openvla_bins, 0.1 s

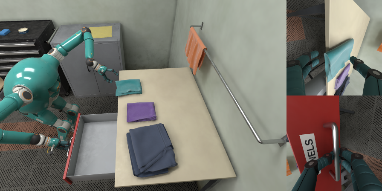R -519 366 1163, 80 36 49, -60 56 57, 0, tips 0 -2 144, 12 4 146, -12 5 146. L -260 -157 1424, 77 51 38, 64 -56 -53, 79, tips 0 49 146, 12 -48 146, -12 -47 147. Base. Camera 1802, 0 -67 -74

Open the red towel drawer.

126 128 128 128 128 128 0 128 128 128 128 128 128 128 128 128 128 128 128 128 128 128 162 128 128 128 128 128 128 128 128 128 128 128 128
